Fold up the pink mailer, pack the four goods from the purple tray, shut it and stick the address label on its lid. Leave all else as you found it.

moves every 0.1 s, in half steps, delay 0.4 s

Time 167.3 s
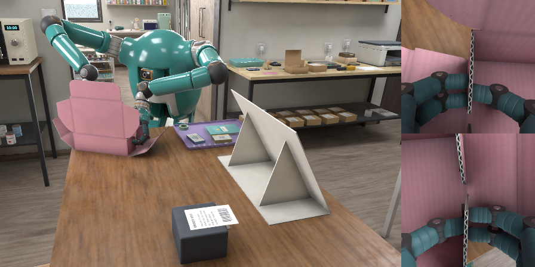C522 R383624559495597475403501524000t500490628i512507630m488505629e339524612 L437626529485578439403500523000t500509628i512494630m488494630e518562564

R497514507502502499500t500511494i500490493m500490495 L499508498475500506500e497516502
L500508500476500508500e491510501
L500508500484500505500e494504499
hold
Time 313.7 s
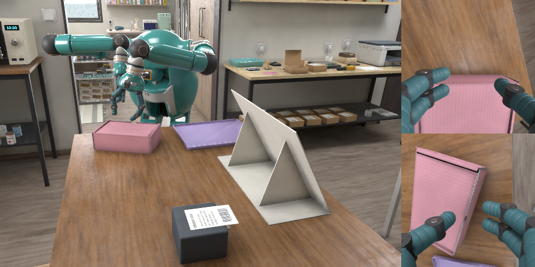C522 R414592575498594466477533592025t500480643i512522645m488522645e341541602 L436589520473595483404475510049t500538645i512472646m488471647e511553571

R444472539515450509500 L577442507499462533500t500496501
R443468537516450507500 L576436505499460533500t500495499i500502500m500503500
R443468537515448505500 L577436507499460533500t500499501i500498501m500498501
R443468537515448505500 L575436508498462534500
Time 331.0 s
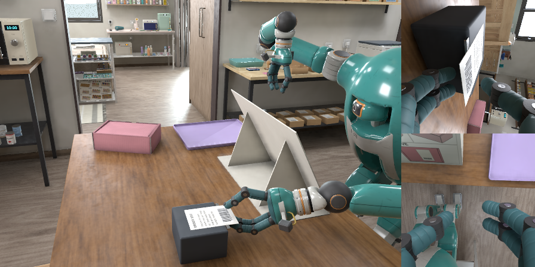C522 R575570543500600500464500593034t500474645i512525647m488525647e577531614 L521613405405530512471404504029t500524646i512477647m488477647e651591391

Lt500495500i500505500m500506500
Lt500495500i500505500m500506500
Lt500495500i500505500m500506500
Lt500495500i500505500m500506500
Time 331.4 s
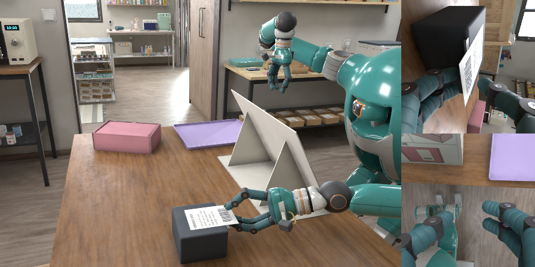C522 R575570543500600500464500593034t500474645i512525647m488525647e577531614 L521613405405530512471404504020t500519646i512482647m488482647e651591391

Lt500495500i500505500m500506500
Lt500495500i500506500m500506500
Lt500495500i500506500
Lt500499499i500502499m500502499
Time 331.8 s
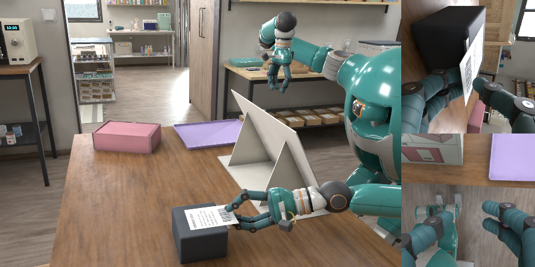C522 R575570543500600500464500593034t500474645i512525647m488525647e577531614 L521613405405530512471404504008t500513646i512487647m488489647e651591391

Lt500496498i500502498m500504498
Lt500493496i500504497m500507496
Lm500506497
Lt500493497
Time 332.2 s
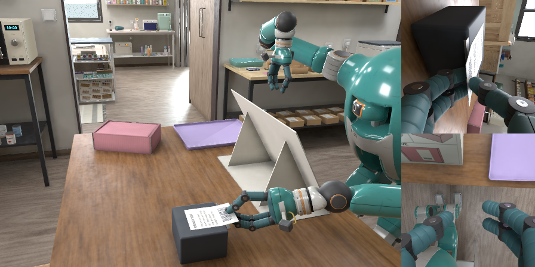C522 R575570543500600500464500593034t500474645i512525647m488525647e577531614 L521613405405530512471404504000t500509646i512493647m488494647e651591391

hold
hold
hold
L503500501
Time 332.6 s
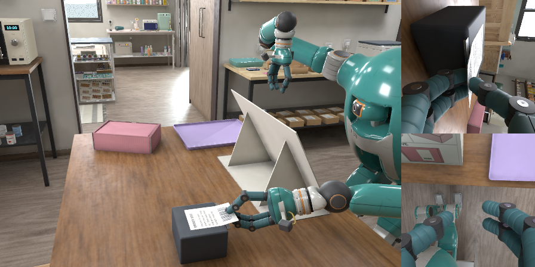C522 R575570543500600500464500593034t500474645i512525647m488525647e578531614 L521613405405529512471404504000t500508645i512494646m488495647e651591391

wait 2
L504486502501500497500
L506468501503500493500
L509450499503500489500
L511438495502500487500
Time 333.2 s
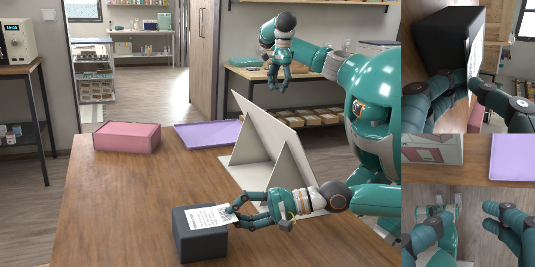C522 R575570543500600500464500593034t500474645i512525647m488525647e577531614 L521613405405529512471404504000t500508645i512494646m488495646e651591391

L511432495503500489500
L513426494502500492500
L517416494
L523408491e514446477
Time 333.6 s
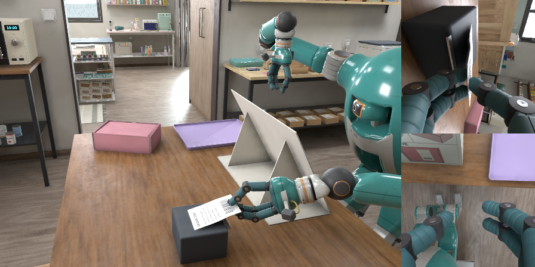C522 R575570543500600500464500593034t500474645i512525647m488525647e577531614 L522607405407534512466406503000t500508645i512493646m488495646e651587389

L526406489e520444478
L528408488499500503500e517450482
L531406490
L536414494
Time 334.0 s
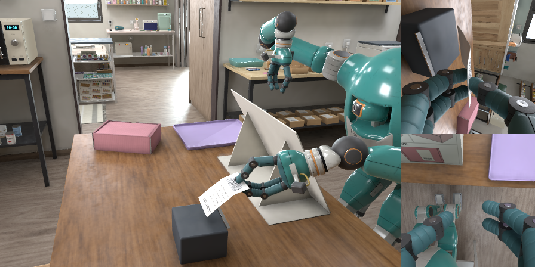C522 R575570543500600500464500593034t500474645i512525647m488525647e577531614 L525591404409539513461408501000t500508645i512493646m488495646e652577384

L547416499499500503500
L558424506
L568434512499500503500
L575438515500500504500
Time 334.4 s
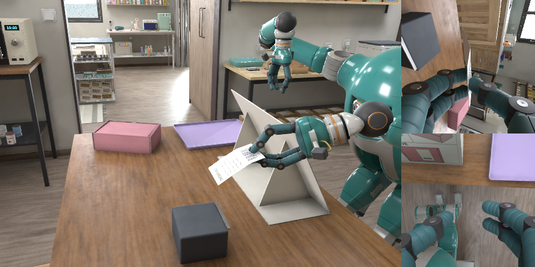C522 R575570543500600500464500593034t500474645i512525647m488525647e577532614 L532568401408538512462407502000t500508645i512493646m488495646e657566380

L577444518499502503500
L572448517499502503500e570446495
L544468510e545460500
L514490503
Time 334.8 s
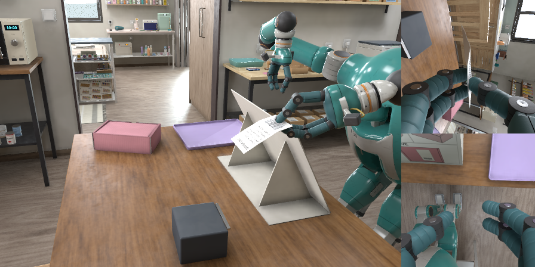C522 R575570543500600500464500593034t500474645i512525647m488525647e577532614 L546552403407536512464407502000t500508645i512493646m488495646e666556377

hold
hold
L500500500
hold
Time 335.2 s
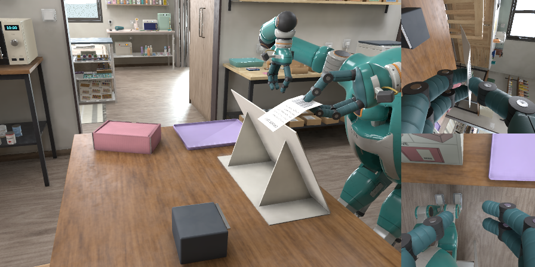C522 R575570543500600500464500593034t500474645i512525647m488525647e578531614 L558543406407534512466406502000t500508645i512493646m488495646e680546376

hold
B499499501
B499497502
B498495504
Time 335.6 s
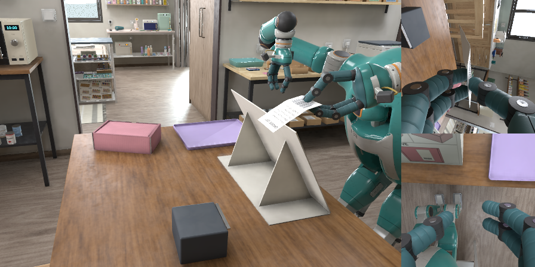C522 R575570543500600500464500593034t500474645i512525647m488525647e577532614 L558543406407534512466406502000t500508645i512493646m488495646e680546376

B497494505
B496493506
B496491507
B495490508
B494488509
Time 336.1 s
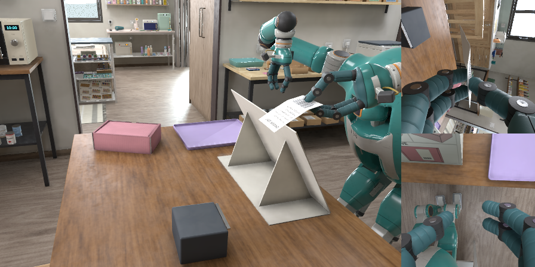C522 R575570543500600500463500593034t500474645i512525647m488525647e577532615 L559543406407534512466406502000t500508645i512493646m488495646e681546377

B494487510
B493486511
B493484512
B492483514
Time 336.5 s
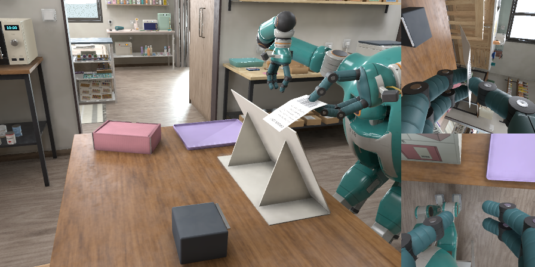C522 R575570545500600500461500592034t500474645i512525647m488525647e575532617 L561543407406534510466406501000t500508645i512493646m488495646e684546381

B491481515
B490480516
B490479517
B490477518
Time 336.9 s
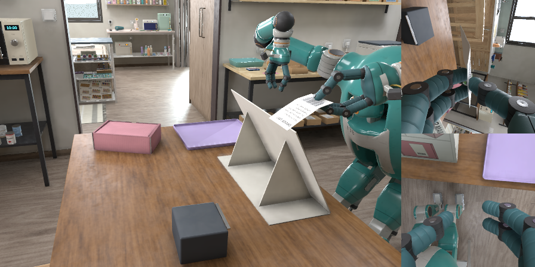C522 R574570548500600500458500591034t500474645i512525647m488525647e572532620 L566543411406534507466406500000t500508645i512493646m488495646e689546388

B489476518
B488475519
B488474521
B487473522
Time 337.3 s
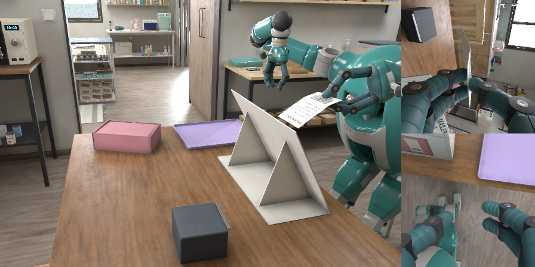C522 R574570552500600500454500589034t500474645i512525647m488525647e568532624 L571543414406534503466406499000t500508645i512493646m488495646e696546398

B487471522
B486470523
B486469524
B486469525
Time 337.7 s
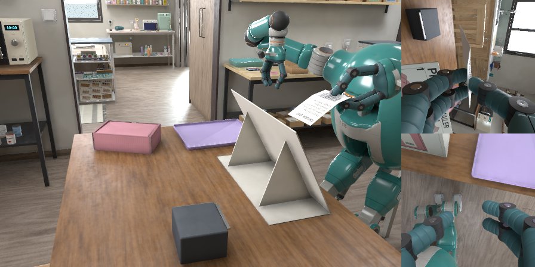C522 R572570559500600500449500586034t500474645i512525647m488525647e563532630 L579543421406534496466406497000t500508645i512493646m488495646e704546411

B485468526
B484466527
B484465527
B484465527
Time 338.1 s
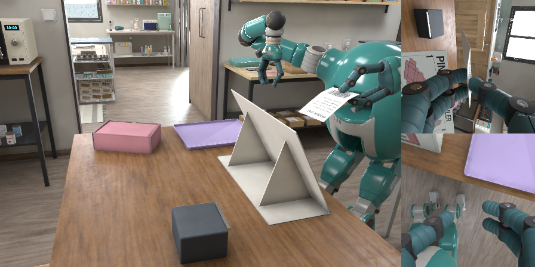C522 R570570565500600500443500582034t500474645i512525647m488525647e556532635 L586543428406534490467406494000t500508645i512493646m488495646e712546428

B484464528
B484464528
B483462529
Lt500493497i500503499 B482462530
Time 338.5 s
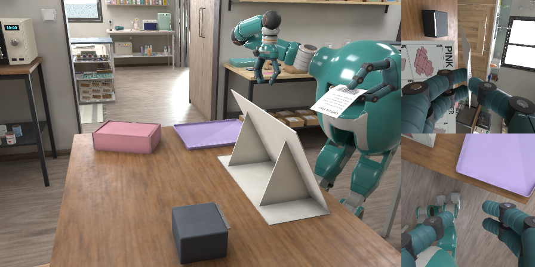C522 R568570571500600500437500578034t500474645i512525647m488525647e548532641 L594543435407534483467406492000t500508645i512493646m488495646e720546447

B482462531
B482461531
B482460531
B482459531
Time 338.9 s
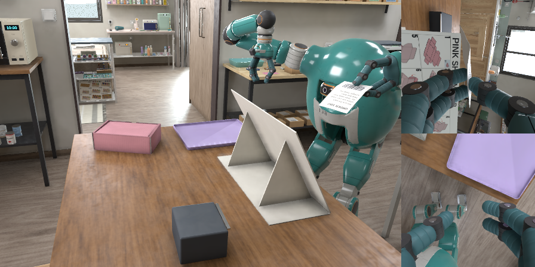C522 R565570579500600500431500572034t500474645i512525647m488525647e538532646 L602543445409534475468406489000t500508645i512493646m488495646e727546468

B482459532
B482459532
B481459532
B481459532
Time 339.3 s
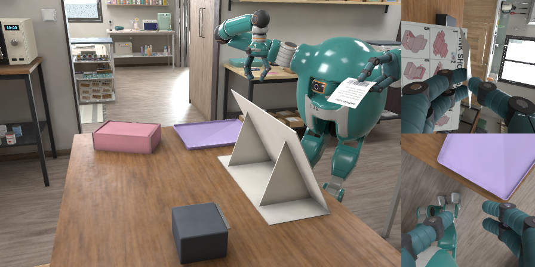C522 R561570586500600500424500565034t500474645i512525647m488525647e528532651 L610543457412534467469406486000t500508645i512493646m488495646e732546491

B481459532
B481459532
B482459532
B482458533
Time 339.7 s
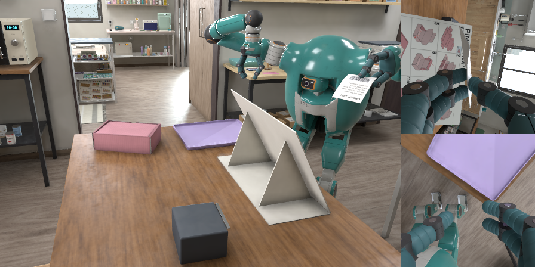C522 R554570595500600500417500556034t500474645i512525647m488525647e516532655 L617543472416534458471406483000t500508645i512493646m488495646e735546516

B481458533
B481459532
B481459532
B481459532
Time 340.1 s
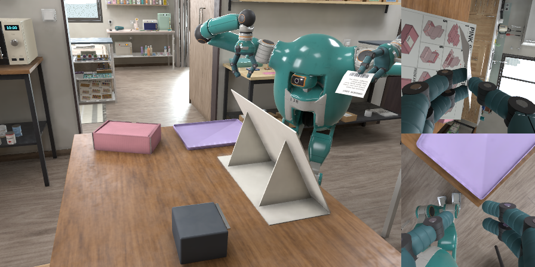C522 R548570602500600500412500548034t500474645i512525647m488525647e504532658 L623543486421534450473406480000t500508645i512493646m488495646e736546541

B482459532
B482459532
B482460531
B482461531
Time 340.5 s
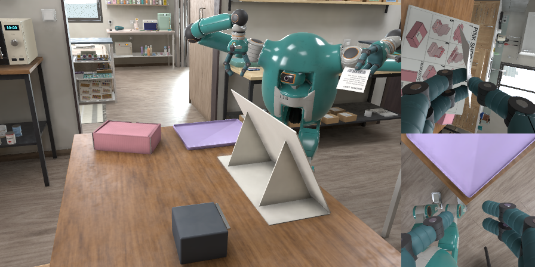C522 R541570608500600500408500539034t500474645i512525647m488525647e491532660 L627543500426534442475406477000t500508645i512493646m488495646e734546567

B482461531
B482461530
B483462529
B483463529
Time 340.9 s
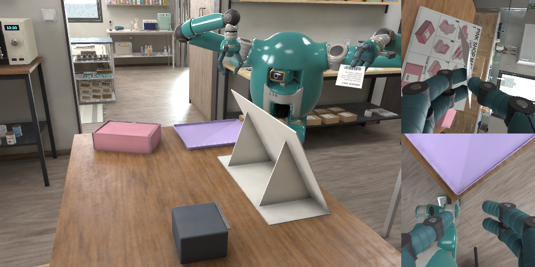C522 R534570613500600500405500531034t500474645i512525647m488525647e479532661 L629543513431534436477406475000t500508645i512493646m488495646e730546591

B483464529
B484464529
B484465528
B484466526
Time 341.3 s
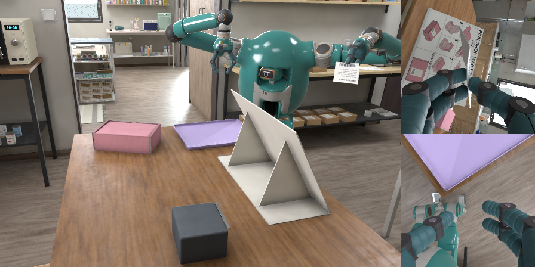C522 R526570619500600500402500521034t500474645i512525647m488525647e468532660 L631543529438534429479406473000t500508645i512493646m488495646e723546614

B485467526
B485467526
B486468524
B486470523
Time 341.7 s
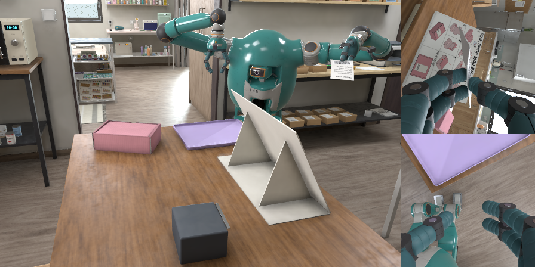C522 R519570622500600500401500512034t500474645i512525647m488525647e457532658 L631543542445534424482406471000t500508645i512493646m488495646e716546635

B486471523
B487472523
B488473522
B488474520
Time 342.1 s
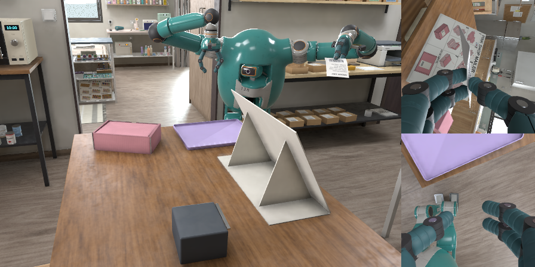C522 R513570625500600500400500506034t500474645i512525647m488525647e447532656 L630543552450534420484406470000t500508645i512493646m488495646e707546653

B488475519
B489476519
B490478518
B490479516
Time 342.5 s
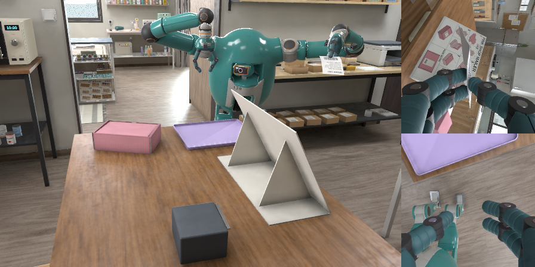C522 R506570627500600500400500499034t500474645i512525647m488525647e439532654 L629543563456534417486406469000t500508645i512493646m488495646e699546668

B490480515
B491482514
B492483514
B493484513
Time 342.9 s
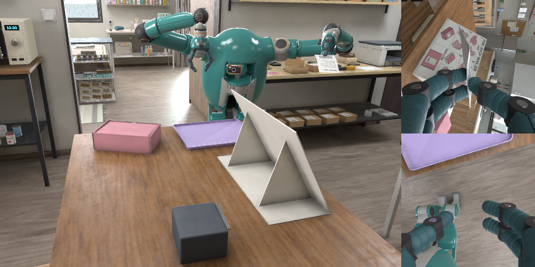C522 R500570628500600500400500492034t500474645i512525647m488525647e433532651 L627543572461534414488406468000t500508645i512493646m488495646e691546681

B493486511
B494487510
B495489509
B495490508
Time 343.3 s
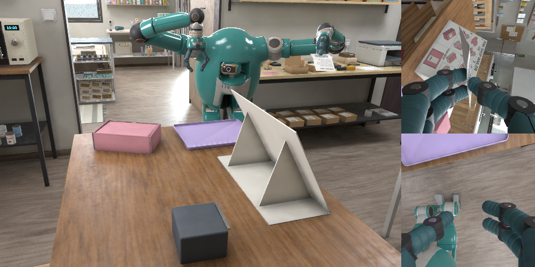C522 R496570629500600500401500488034t500474645i512525647m488525647e427532649 L625543579465534413489406468000t500508645i512493646m488495646e684546690

B496492506
B497493505
B497494504
B498496504
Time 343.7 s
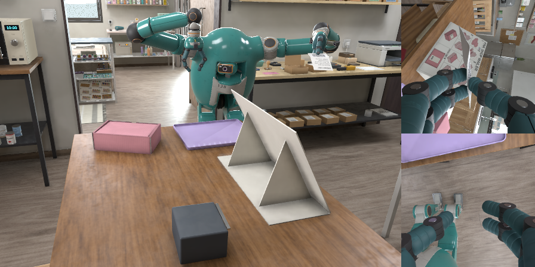C522 R493570629500600500401500484034t500474645i512525647m488525647e424532647 L623543583468534411491406467000t500508645i512493646m488495646e679546696

B499498502
hold
B501497499
B504493499
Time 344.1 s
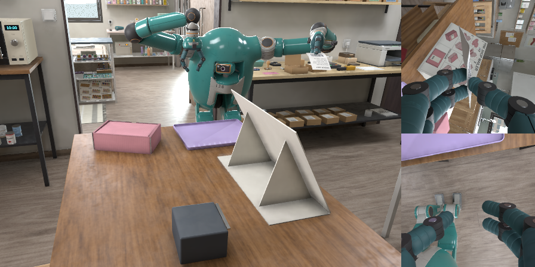C522 R491570630500600500401500483034t500474645i512525647m488525647e422532646 L622543586470534411491406467000t500508645i512493646m488495646e676546699

B507488497
B511484495
B514479494
B516475493
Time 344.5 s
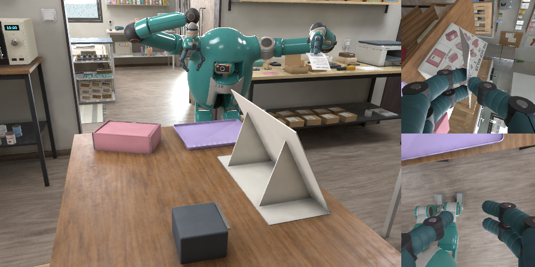C522 R491570630500600500402500483034t500474645i512525647m488525647e421532646 L622543586470534411491406467000t500508645i512493646m488495646e675546700

B518471492
B520468491
B521467491
B522465490
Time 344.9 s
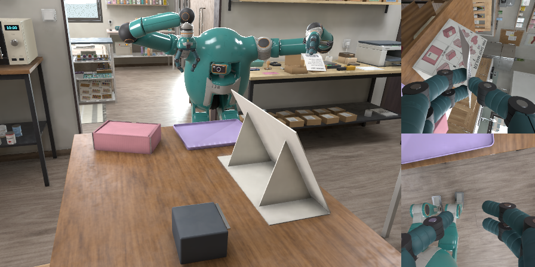C522 R484570625500600500401500484034t500474645i512525647m488525647e414532642 L614543580469534411491406467000t500508645i512493646m488495646e669546693

B523464489
B524463489
B523463490
B523464490
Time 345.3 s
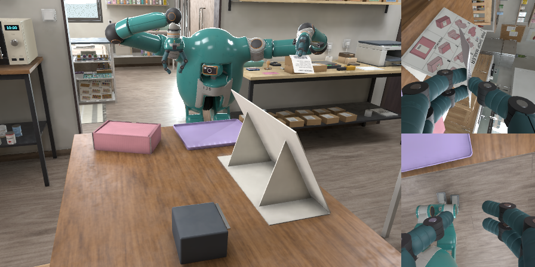C522 R471570617500600500401500486034t500474645i512525647m488525647e400532634 L600543568467534412490406467000t500508645i512493646m488495646e656546678

B522466490
B520469491
B518471492
B516475493
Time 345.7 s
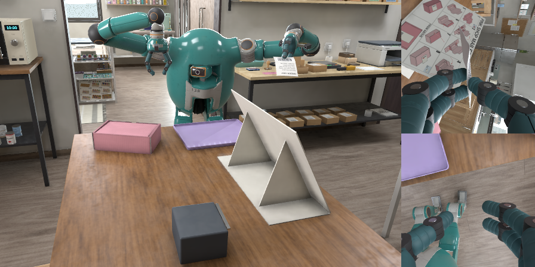C522 R451570604500600500401500490034t500474645i512525647m488525647e383532626 L579543552464534413489406468000t500508645i512493646m488495646e640546662

B513479494
B511483495
B508487496
B505492498
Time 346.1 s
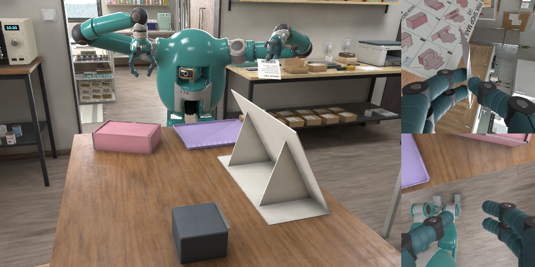C522 R435570595500600500400500492034t500474645i512525647m488525647e368532619 L562543539461534414488406468000t500508645i512493646m488495646e626546647

hold
hold
hold
hold
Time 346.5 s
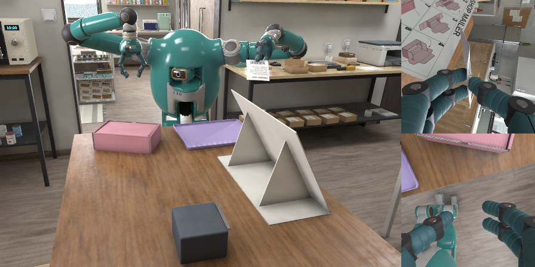C522 R427570591500600500400500494034t500474645i512525647m488525647e359532615 L552543533460534415487406468000t500508645i512493646m488495646e618546640

hold
R482508483500502500500 L458502516502500499500
R467514466500504500500 L418502534504502500500
R459516460499506498500 L400500540504502500500
